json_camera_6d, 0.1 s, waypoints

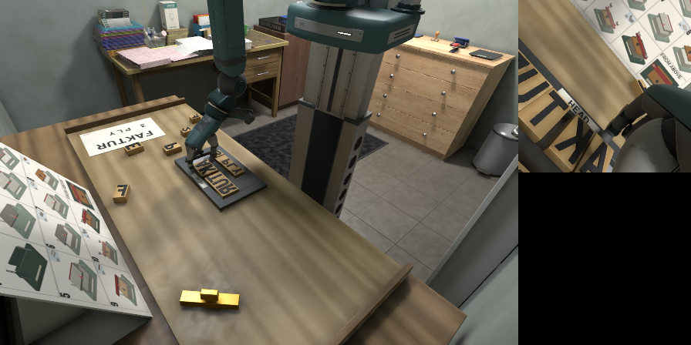R -162 -26 812, -9 75 65, -74 39 -55, 30, tips 14 15 124, 15 76 125, 7 45 64. Camera 534, 4 -79 -62
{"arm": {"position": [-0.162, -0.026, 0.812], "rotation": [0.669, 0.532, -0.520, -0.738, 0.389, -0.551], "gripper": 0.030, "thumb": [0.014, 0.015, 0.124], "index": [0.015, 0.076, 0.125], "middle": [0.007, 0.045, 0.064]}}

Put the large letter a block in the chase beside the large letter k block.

{"arm": {"position": [-0.159, -0.023, 0.810], "rotation": [0.669, 0.533, -0.519, -0.738, 0.388, -0.552], "gripper": 0.015, "thumb": [0.014, 0.021, 0.123], "index": [0.016, 0.068, 0.124], "middle": [0.007, 0.044, 0.065]}}
